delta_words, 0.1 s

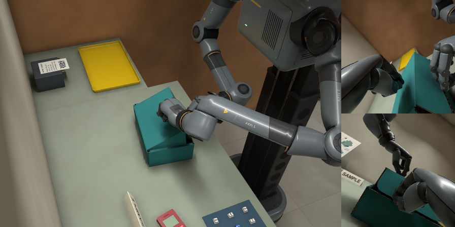R 117 884 851, -64 66 -40, -65 -74 -18, 0, tips 17 42 121, 24 49 124, 6 45 121, -14 43 57. L 34 825 813, -24 90 35, 50 43 -75, 0, tips 16 -47 121, 24 -52 125, 6 -48 123, -14 -43 57. Base. Camera 979, 4 70 71, 100 -5 0

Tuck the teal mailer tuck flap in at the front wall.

R left 2 down 1 tipaway 0t506531482i499482490m500489492r500500500 L right 20 down 10 away 5 ccw 1t506471483i498520490m500513492r500500499 B500500500
